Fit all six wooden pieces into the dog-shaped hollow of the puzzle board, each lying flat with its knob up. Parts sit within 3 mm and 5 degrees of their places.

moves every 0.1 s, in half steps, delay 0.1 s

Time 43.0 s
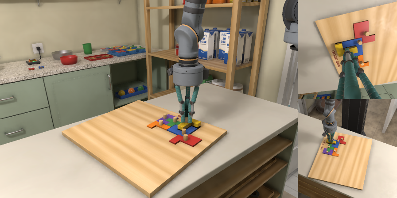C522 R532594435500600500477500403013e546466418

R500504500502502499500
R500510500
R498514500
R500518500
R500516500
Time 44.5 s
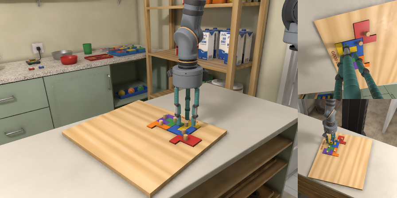C522 R532595435500600501477501403048e545467418

R510422494500500500540
R517414488500500500540
R524418483500500500540
R529430480500500498540e547446466
R529446480499500498540e541460473
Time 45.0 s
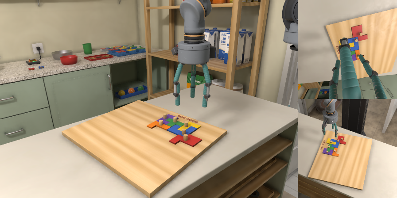C522 R536574432500600502477502403093e554450409

R522466487
R510482492
hold
R502500500
hold
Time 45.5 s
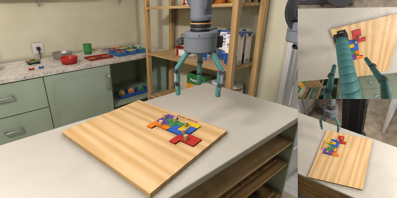C522 R540567430500600502477502403128e561443404

hold
hold
hold
hold
hold
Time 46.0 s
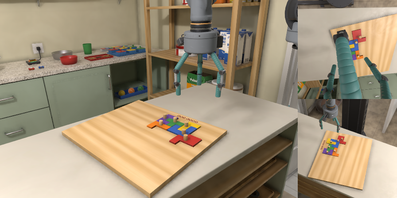C522 R540567430500600501477501403128e561444404

hold
hold
hold
hold
hold
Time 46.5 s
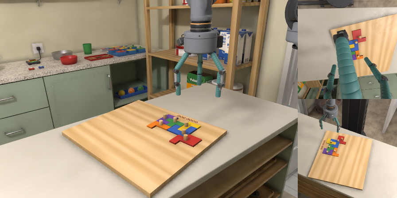C522 R540567430500600501477501403128e561444404

done
